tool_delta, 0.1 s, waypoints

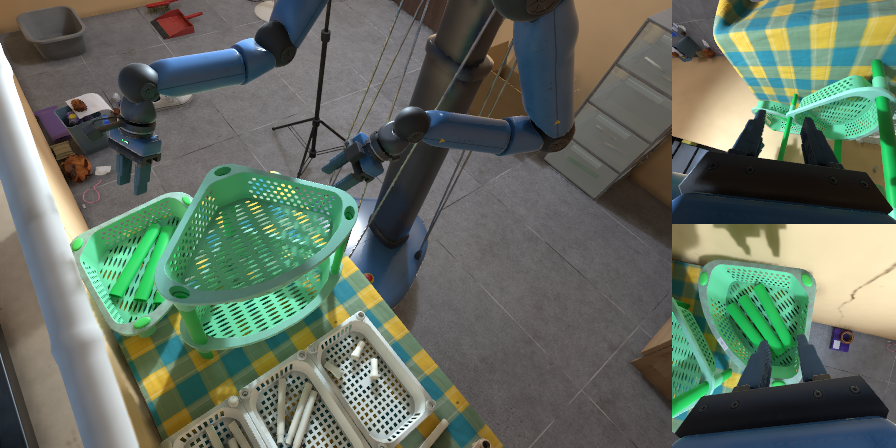R -359 720 584, -21 91 -36, -86 0 51, 38. L 80 708 634, -66 74 -9, 27 12 -95, 50. Base. Camera 922, 10 81 58, 99 -13 0

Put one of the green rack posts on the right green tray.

R500498499500501499500 L502502499500500500500 B514471535
